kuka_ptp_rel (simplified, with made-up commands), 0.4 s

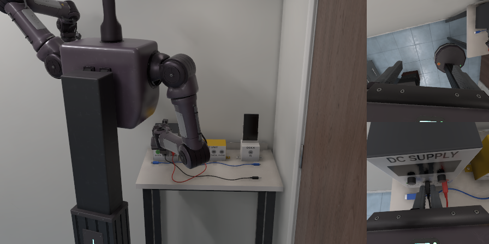R joints 1 12 -47 93 17 -49 16, 478 11 60, 61 20 -77, 31 -95 0, 10. L joints 4 138 -4 116 -66 43 122, 374 415 452, 0 0 -100, 0 -100 0, 110. Torso joints 866. Base. Camera -1119 -699 874, 87 34 -35, 35 -94 -1

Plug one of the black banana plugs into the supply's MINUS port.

R: PTP_REL {A1 0.09, A2 -0.11, A3 0.04, A4 -0.18, A5 -0.08, A6 -0.01, A7 0.02}
R: GRIP(31.3)
L: PTP_REL {A1 -0.28, A2 0.00, A3 0.05, A4 -0.21, A5 0.08, A6 0.00, A7 -0.05}
SET_base({forward -0.3, left 0.0, turn_left -0.04})
